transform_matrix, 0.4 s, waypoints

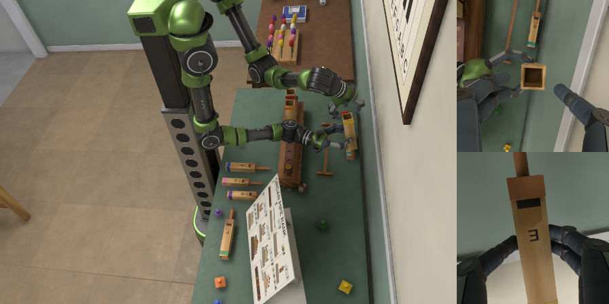R 589 -113 267, 95 29 -8, -29 96 -3, 32, tips 0 -25 144, 12 24 146, -12 24 146. L 575 -118 398, 16 21 -96, 98 9 19, 56, tips 0 37 145, 12 -36 147, -12 -36 147. Base. Camera 458 -1216 1481, -22 62 -76, 98 16 -14
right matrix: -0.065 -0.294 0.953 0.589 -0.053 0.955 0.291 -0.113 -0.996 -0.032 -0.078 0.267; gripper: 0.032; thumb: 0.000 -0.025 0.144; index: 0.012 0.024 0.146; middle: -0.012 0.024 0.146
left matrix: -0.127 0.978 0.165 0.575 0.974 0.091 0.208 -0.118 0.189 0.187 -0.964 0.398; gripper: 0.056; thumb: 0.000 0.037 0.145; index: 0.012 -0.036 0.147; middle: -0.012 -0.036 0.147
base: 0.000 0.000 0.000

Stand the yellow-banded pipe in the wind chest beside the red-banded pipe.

right matrix: -0.062 -0.301 0.952 0.589 -0.058 0.953 0.297 -0.113 -0.996 -0.037 -0.077 0.267; gripper: 0.017; thumb: 0.000 0.003 0.132; index: 0.012 -0.002 0.136; middle: -0.012 -0.002 0.136
left matrix: -0.158 0.976 0.147 0.580 0.970 0.126 0.208 -0.110 0.184 0.175 -0.967 0.363
